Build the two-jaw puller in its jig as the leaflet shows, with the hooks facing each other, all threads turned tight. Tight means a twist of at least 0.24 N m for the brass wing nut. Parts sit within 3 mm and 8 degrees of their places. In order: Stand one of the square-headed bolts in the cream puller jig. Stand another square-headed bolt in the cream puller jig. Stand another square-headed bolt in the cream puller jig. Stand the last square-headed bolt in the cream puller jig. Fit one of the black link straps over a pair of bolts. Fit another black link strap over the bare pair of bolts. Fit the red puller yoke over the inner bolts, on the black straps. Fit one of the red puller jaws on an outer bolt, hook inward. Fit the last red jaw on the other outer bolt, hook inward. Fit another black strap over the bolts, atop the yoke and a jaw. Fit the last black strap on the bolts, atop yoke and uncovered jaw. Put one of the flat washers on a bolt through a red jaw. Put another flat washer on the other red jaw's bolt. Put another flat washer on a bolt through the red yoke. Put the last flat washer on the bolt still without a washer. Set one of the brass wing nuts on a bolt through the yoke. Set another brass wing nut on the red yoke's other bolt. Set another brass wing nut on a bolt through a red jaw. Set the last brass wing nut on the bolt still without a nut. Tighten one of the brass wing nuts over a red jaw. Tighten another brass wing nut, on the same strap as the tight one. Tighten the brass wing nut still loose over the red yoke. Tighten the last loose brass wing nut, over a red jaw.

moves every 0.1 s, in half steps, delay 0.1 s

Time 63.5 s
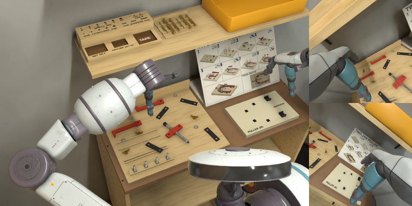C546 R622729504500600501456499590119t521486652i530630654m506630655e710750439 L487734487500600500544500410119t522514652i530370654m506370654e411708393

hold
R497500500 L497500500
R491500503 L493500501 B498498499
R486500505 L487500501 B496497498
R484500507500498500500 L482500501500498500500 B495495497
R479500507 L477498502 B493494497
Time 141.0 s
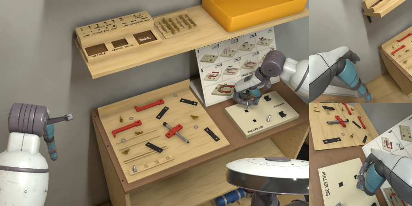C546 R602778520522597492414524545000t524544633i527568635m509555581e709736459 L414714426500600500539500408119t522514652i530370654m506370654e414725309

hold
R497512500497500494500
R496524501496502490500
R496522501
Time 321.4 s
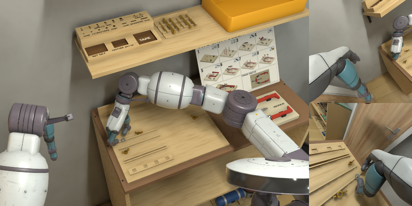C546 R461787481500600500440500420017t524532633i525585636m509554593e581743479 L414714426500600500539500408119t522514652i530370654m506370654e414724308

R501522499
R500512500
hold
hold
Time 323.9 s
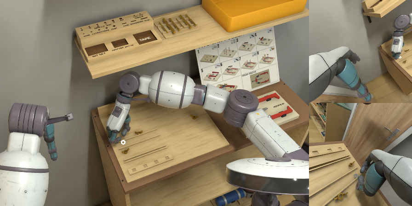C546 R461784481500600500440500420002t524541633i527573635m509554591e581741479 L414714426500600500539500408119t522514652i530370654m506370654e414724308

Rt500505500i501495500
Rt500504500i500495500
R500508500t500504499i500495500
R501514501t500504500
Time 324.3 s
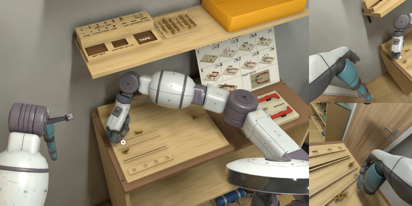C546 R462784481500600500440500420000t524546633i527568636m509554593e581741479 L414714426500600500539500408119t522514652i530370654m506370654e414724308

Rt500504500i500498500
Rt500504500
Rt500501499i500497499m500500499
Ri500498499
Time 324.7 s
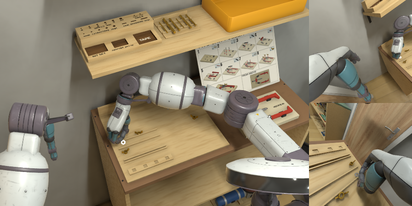C546 R462785481500600500440500420000t524549634i528566636m509554592e581742479 L414714426500600500539500408119t522514652i530370654m506370654e414724308

Rt500494500i499505499
Rt500487502i498514500m500500501
Rt500485501i498514499
Rt500488501i498513500
hold
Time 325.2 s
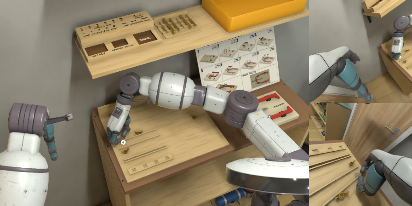C546 R462786481500600500440500420010t524536635i526579635m509554593e581742479 L414714426500600500539500408119t522514652i530370654m506370654e414724308

Rt500498499
hold
R499496501
R491486506
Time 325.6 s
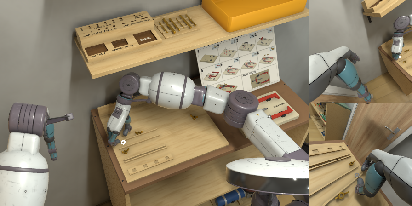C546 R462785481500600500440500420016t524532634i525584635m509554593e581742479 L414714426500600500539500408119t522514652i530370654m506370654e414724308

R487476510
R486474508
R489478508
R493488504
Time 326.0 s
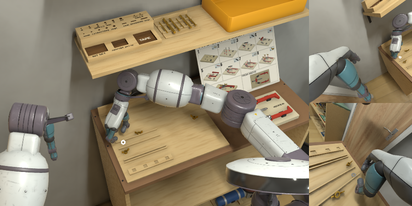C546 R459781483500600500440500420016t524532633i525584635m509554593e577739477 L414714426500600500539500408119t522514652i530370654m506370654e414724308

hold
hold
hold
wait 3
R503504497500508500500
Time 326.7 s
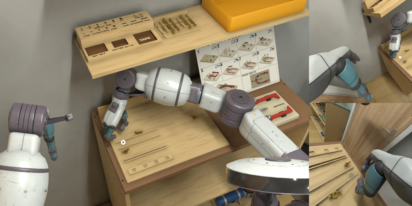C546 R459780483500600500440500420016t524532633i525584635m509554593e577739477 L414714426500600500539500408119t522514652i530370654m506370654e414724308

R504508496500516500500
R509510494500524500500
R509512492499532501500e552500522
R510514490500536503500
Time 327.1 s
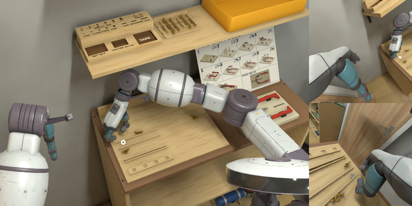C546 R460782482501600500429501429016t524532633i525584635m509554593e584740481 L414714426500600500539500408119t522514652i530370654m506370654e414725308

R511514492501538501500
R511514492500536500500
R510518490499534501500
R506522492499526501500
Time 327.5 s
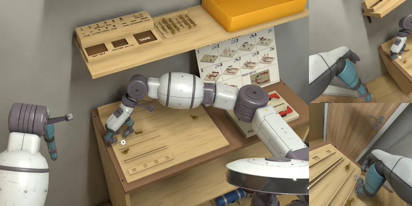C546 R462786480500600500411500454016t524532633i525584635m509554593e595739484 L414714426500600500539500408119t522514652i530370654m506370654e414725308

R504526496499516501500e520500506
R503526497
R503522500501502501500
hold
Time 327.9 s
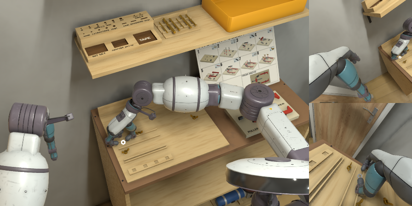C546 R463789480500600500408500461015t523533632i525584635m509554593e598739485 L414714426500600500539500408119t522514652i530370654m506370654e414725309

R499518501t501498502
hold
Rt502497503
R497514500t502497504
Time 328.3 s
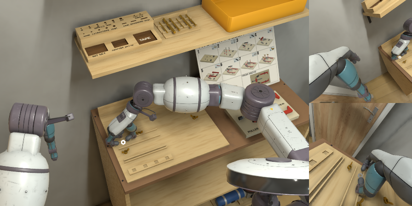C546 R463789480500600501408500461015t523534631i525584635m509554593e598739485 L414714426500600500539500408119t522514652i530370654m506370654e414725309

R499500501
R499486501t502497504
R496472507
R496462513t500499500
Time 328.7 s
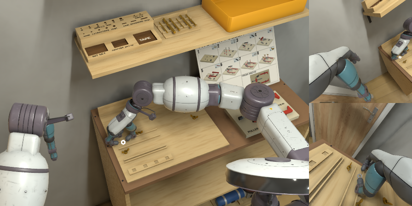C546 R462787480500600500408500461018t525531635i525584635m509554593e597738485 L414714426500600500539500408119t522514652i530370654m506370654e414725308

R496464515t499501499
R496470515t499501498e492480497
R496484510
R497494503t500501499
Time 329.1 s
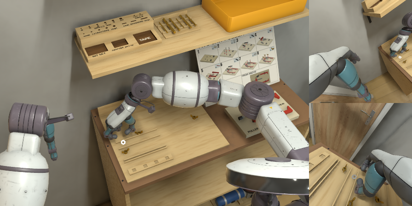C546 R462780483500600500408500461017t524532634i525584635m509554593e596735485 L414714426500600500539500408119t522514652i530370654m506370654e414724308

hold
hold
R501500496506500503500
R504502490513500504500
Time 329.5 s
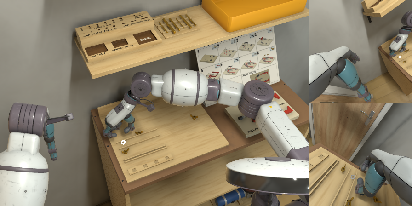C546 R461780483499600501408500461016t524532633i525584635m509554593e596735485 L414714426500600500539500408119t522514652i530370654m506370654e414724308

R507502485521500507500
R510502482527500510500
R510502479529500513500
R510504479529500513500e534468506
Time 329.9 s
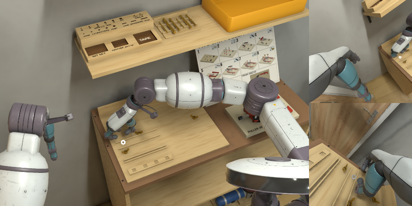C546 R463780480493598517408500461016t524532633i525584635m509554593e603731486 L414714426500600500539500408119t522514652i530370654m506370654e414724308

R510504479528500512500
R510504482525500512500
R506502486520500509500
R504502490514498506500
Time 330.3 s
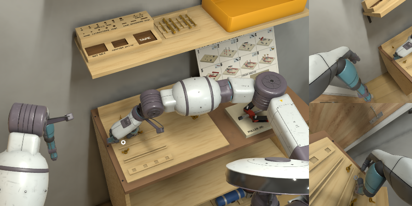C546 R464781477485592537408500461016t524532633i525584635m509554593e608725487 L414714426500600500539500408119t522514652i530370654m506370654e414725309

hold
hold
hold
R499514504
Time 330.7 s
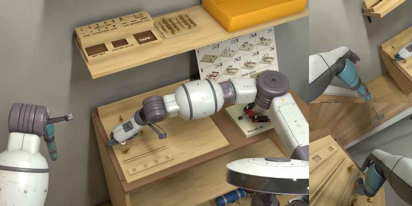C546 R465781476483590540408500461016t524532633i525584635m509554593e608725487 L414714426500600500539500408119t522514652i530370654m506370654e414725309

R496526510
R496532513e494512500
R496530513
R496524510
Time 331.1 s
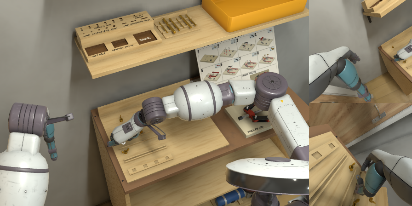C546 R464787479483590540408500461016t524532633i525584635m509554593e607728487 L414714426500600500539500408119t522514652i530370654m506370654e414724308

R496518507
R499508504
hold
hold
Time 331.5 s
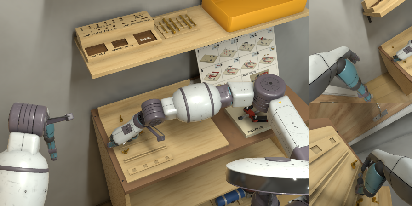C546 R463789480483590540408500461016t524532633i525584635m509554593e607730487 L414714426500600500539500408119t522514652i530370654m506370654e414724308

R500502500
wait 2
Rt500503500i501497500
Rt500505500i501495500
hold
Ri500495500
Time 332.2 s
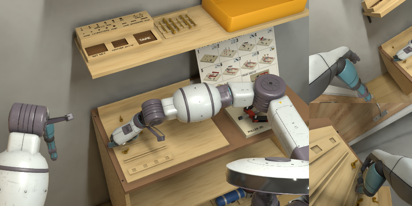C546 R463789480483590540408500461011t525536633i526580635m509554593e607730487 L414714426500600500539500408119t522514652i530370654m506370654e414724308

Ri500495500
Rt499501500
Rt500502500i501496500
Rt500503500i501496500
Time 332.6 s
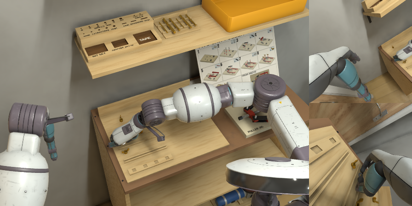C546 R463789480483590540408500461006t524538633i527575635m509554593e607730487 L414714426500600500539500408119t522514652i530370654m506370654e414724308

Rt500504500i501496501
Rt500504500i500496501
Rt500499500i499500500
Rt500501499i500499499m500500498
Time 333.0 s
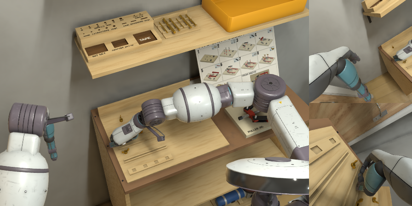C546 R463789480483590540408500461002t524540634i527572636m509554593e607730487 L414714426500600500539500408119t522514652i530370654m506370654e414724308

R500500500m500500496
R503492497t500503499i500497499
R501482496m500500496
R501474496m500500497
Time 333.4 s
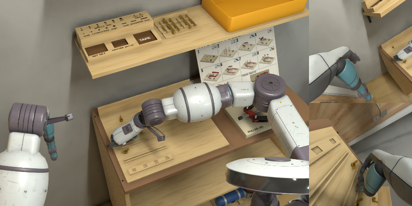C546 R464787479483590540408500461002t524540633i527572635m509554588e607729487 L414714426500600500539500408119t522514652i530370654m506370654e414724308

R501470496m500500497
R500468497i500498499
R500474500e501482499
Re499486499
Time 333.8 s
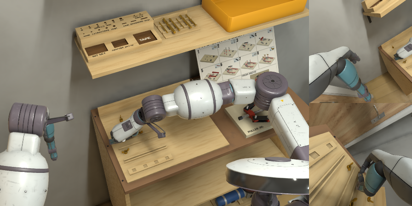C546 R464781479483590540408500461002t524540633i527572635m509554586e608725487 L414714426500600500539500408119t522514652i530370654m506370654e414724308

hold
hold
hold
R500476500
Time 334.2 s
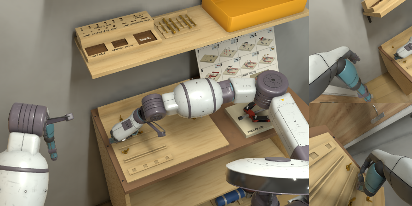C546 R464781479483590540408500461002t524540633i527572635m509554586e608725487 L414714426500600500539500408119t522514652i530370654m506370654e414725308

R504458501500502500500
R528458509497508500500
R555474516494512500500e556486507
R576486524493516501500e575492508
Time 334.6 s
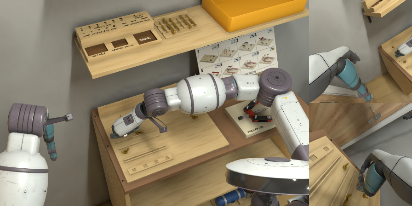C546 R472773481485591539406499467002t524540633i527572635m509554586e614721487 L414714426500600500539500408119t522514652i530370654m506370654e414725308

R584496527490518501500e582498507
R586500528490518501500e583496503
R584498527492518500500
R584500524492518500500
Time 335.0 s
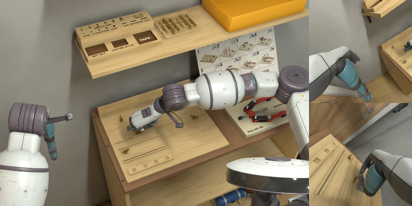C546 R488773486488593535402496478002t524540633i527572635m509554586e632720488 L414713426500600500539500408119t522514652i530370654m506370654e414724308

R586504525492518500500
R586500528492518500500e584500491
R587500527490520498500e581500489
R586498525490520498500e581504486
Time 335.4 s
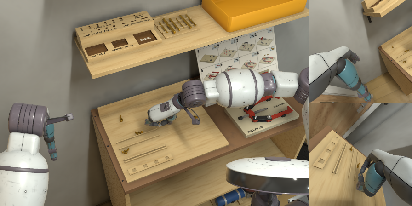C546 R510773492493595530400494495002t524540633i527572635m509554586e650722487 L414714426500600500539500408119t522514652i530370654m506370654e414725308

R586496525492518500500e582502482
R586500525492518500500e582502479
R587502527492518500500e580504476
R586500528492518500500e577504473
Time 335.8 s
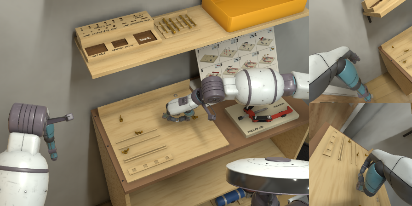C546 R526773497495597526400493507002t524540633i527572635m509554586e668723482 L414714426500600500539500408119t522514652i530370654m506370654e414725308

R584498527490520501500e577506470
R586500525490520501500e570508469
R587502527490518498500e568508467
R587500527492518500500e570506463
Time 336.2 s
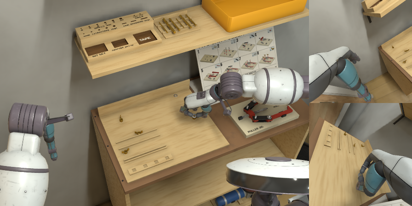C546 R545773502498598519402494521002t524540633i527572635m509554586e685725475 L414714426500600500539500408119t522514652i530370654m506370654e414724308

R586498528492518500500e569508461
R587500527492518500500e564510460
R586500525492518500500e559508460
R586500525492518500500e559506457
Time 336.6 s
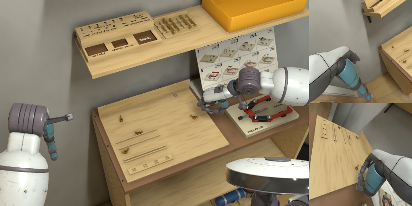C546 R564773508499599513406494535002t524540633i527572635m509554586e700727466 L414714426500600500539500408119t522514652i530370654m506370654e414724308

R587500527492520500500e557506456
R587498527492520500500
R587500527490518498500
R586500528492518500500
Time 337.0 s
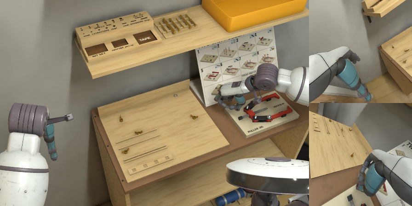C546 R585773514500600506413497549002t524540633i527572635m509554586e711729456 L414714426500600500539500408119t522514652i530370654m506370654e414724308

R584500527492518500500
R577500522492516500500
R568502521494514500500e530500468
R545516515496510499500
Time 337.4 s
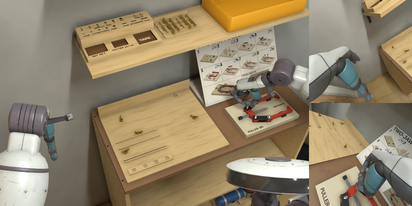C546 R601774519499600501419499559002t524540633i527572635m509554586e720731448 L414714426500600500539500408119t522514652i530370654m506370654e414724308

R524524507497506500500
R508520503
hold
R499500499501500499500
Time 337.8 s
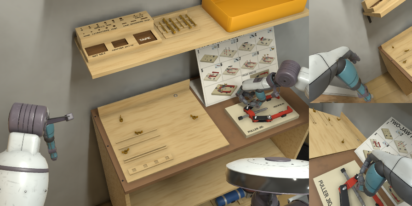C546 R602777520499600500420500560002t524540633i527572635m509554586e721732446 L414714426500600500539500408119t522514652i530370654m506370654e414724308

hold
hold
R500508500
R500516500
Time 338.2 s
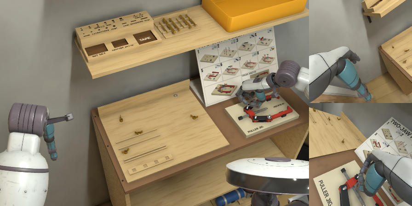C546 R602778519500600500420500560002t524540633i527572635m509554586e721732446 L414714426500600500539500408119t522514652i530370654m506370654e414724308

R500520500
R500516500
R500508500
hold
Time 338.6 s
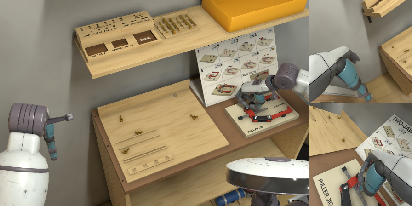C546 R602781519500600500420500560002t524541633i527572635m509554586e721732446 L414714426500600500539500408119t522514652i530370654m506370654e414724308

hold
R500508500
R500514500t501502499
hold
hold
